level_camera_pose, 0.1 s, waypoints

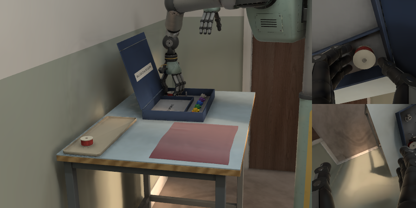R 275 237 2124, 0 100 0, -58 0 -81, 126, tips 0 -75 145, 23 74 147, 0 74 147, -23 74 147. L 58 500 1937, 0 100 0, -76 0 65, 50, tips 0 36 145, 23 -31 147, 0 -32 147, -23 -30 147. Base. Camera 535, -1 28 96, 100 4 0
R569559781500600500442500419126t500500500i500500500m500500500r500500500 L515625734500600500424500565050t500500500i500500500m500500500r500500500 B500500500

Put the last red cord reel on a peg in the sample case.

L515622734500600499424500565049t500499500i500498500m500499500r500497500
